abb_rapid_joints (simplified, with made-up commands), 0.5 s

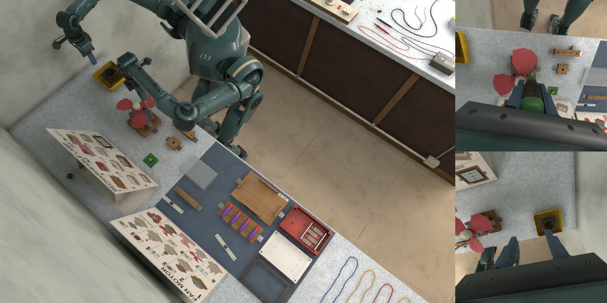R joints 123 56 -107 91 -72 100 24, 469 -325 290, 0 1 -100, 17 -98 -1, 56. L joints 103 6 -84 91 104 -98 -92, 388 -52 250, -1 0 -100, -2 100 0, 29. Torso joints 365. Base. Camera 599 780 1422, -25 -31 -92, -77 64 0
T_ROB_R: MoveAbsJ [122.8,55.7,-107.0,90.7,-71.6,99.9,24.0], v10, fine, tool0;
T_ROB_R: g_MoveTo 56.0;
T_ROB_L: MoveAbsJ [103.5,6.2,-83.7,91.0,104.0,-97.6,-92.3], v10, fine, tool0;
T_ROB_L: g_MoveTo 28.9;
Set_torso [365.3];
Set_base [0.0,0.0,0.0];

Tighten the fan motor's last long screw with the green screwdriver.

T_ROB_L: MoveAbsJ [108.1,6.5,-88.9,91.0,108.3,-92.9,-24.2], v50, fine, tool0;
T_ROB_L: g_MoveTo 1.0;
Set_base [0.0,0.1,0.0];
